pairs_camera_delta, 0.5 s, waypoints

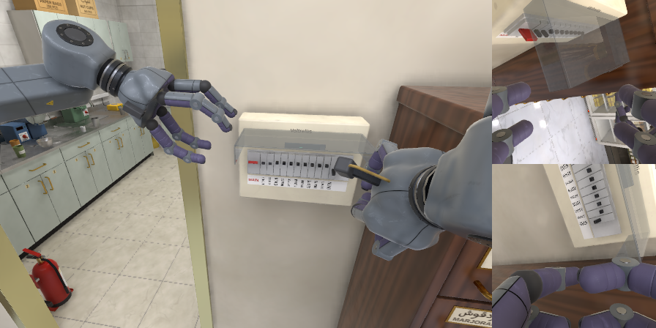R 207 56 401, 13 14 98, 40 -91 8, 0, tips 0 0 176, 22 13 130, -22 14 130, -22 -14 130. L -66 -57 477, 83 48 29, 54 -51 -67, 89, tips 22 54 176, 22 -54 176, -22 -54 176, -22 54 176. Camera 1785, 0 -90 -44

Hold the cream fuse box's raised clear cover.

R: position x=-24 y=+38 z=+87 rotation rx=+2.5 ry=+1.9 rz=-15.4 thumb thumb_x=+0 thumb_y=+0 thumb_z=+0 index index_x=+0 index_y=+1 index_z=+1 middle middle_x=+0 middle_y=+0 middle_z=+0 ring ring_x=+0 ring_y=+0 ring_z=+0 | L: position x=+25 y=+15 z=+78 rotation rx=-20.7 ry=-10.6 rz=-8.5 grip=+1 index index_x=+0 index_y=-1 index_z=+0 middle middle_x=+0 middle_y=-1 middle_z=+0 ring ring_x=+0 ring_y=+1 ring_z=+0
